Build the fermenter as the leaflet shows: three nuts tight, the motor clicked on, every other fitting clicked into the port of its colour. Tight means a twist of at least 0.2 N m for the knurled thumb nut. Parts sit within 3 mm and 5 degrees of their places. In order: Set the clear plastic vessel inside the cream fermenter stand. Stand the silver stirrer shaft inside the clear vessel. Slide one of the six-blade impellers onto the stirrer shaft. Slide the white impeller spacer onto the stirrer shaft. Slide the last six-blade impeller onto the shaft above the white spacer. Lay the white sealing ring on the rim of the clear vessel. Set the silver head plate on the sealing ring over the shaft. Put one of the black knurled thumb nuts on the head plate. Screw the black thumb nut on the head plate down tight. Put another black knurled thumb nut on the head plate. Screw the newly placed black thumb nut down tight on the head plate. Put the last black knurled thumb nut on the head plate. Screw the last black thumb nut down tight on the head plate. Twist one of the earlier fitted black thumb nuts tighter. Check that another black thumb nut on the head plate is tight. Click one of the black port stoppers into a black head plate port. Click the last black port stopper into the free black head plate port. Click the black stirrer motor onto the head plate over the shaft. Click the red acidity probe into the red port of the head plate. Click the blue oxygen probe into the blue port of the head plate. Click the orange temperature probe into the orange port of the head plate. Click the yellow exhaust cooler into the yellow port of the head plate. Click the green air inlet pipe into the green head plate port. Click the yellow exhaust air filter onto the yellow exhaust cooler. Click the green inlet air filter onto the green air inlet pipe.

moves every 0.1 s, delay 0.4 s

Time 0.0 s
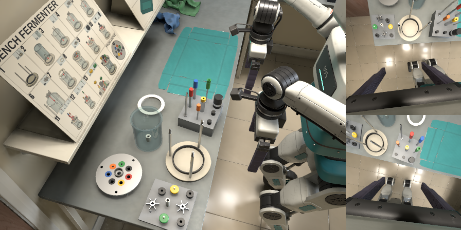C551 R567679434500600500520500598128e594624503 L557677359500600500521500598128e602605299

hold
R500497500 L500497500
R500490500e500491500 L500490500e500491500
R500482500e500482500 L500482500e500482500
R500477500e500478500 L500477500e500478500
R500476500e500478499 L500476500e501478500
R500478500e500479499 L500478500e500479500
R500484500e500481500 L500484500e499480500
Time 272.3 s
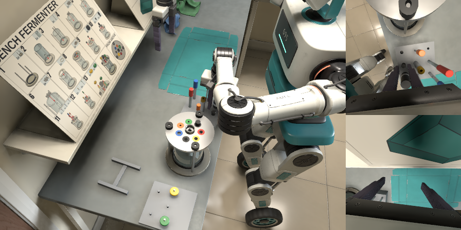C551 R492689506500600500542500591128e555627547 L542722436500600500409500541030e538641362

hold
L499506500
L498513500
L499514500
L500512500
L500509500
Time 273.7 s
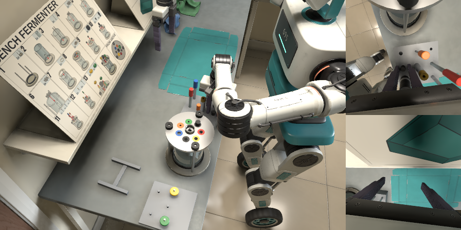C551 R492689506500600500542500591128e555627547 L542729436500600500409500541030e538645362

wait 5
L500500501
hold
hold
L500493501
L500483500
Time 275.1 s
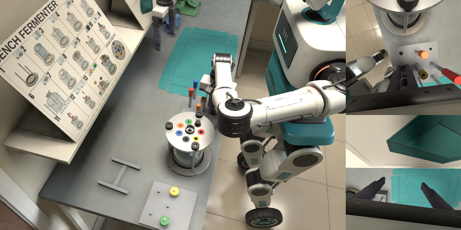C551 R492689506500600500542500591128e555627547 L542725436500600500409500541016e538643362

L491456480e510474481
L487461473
L484468467
L482474462499499500500
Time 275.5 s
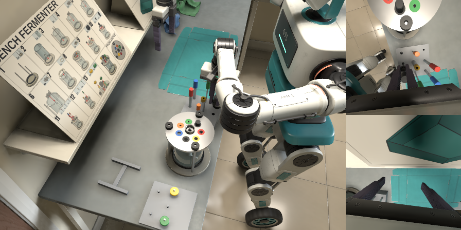C551 R492689506500600500542500591128e555627547 L540706433500600501409500541016e540633357

L480482458499494500500
L478488457499488500500
L475493456499483500500
L474497456500480500500
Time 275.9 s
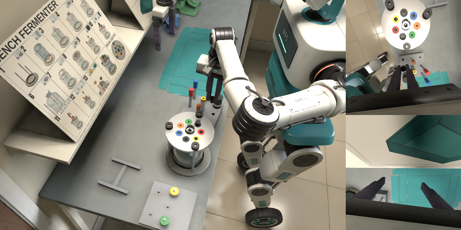C551 R492689506500600500542500591128e555627547 L533691419500600500409500541016e547626344

L472501458500479500500
L472505461499480500500
L474509469499484501500e507503492
L478513477499489501500e504503495
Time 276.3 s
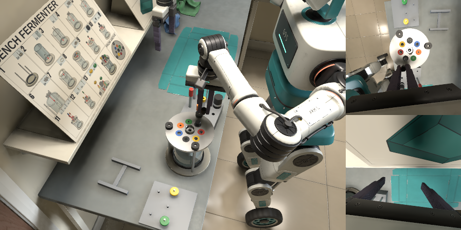C551 R492689506500600500542500591128e555627547 L523687400500600501402500518016e555628332

L486513487499494501500
L494512495
L498507499
L500502500500500500500
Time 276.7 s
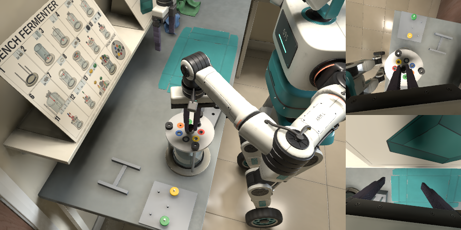C551 R492689506500600500542500591128e555627547 L512691386500600500400500493016e559630328

hold
hold
hold
hold
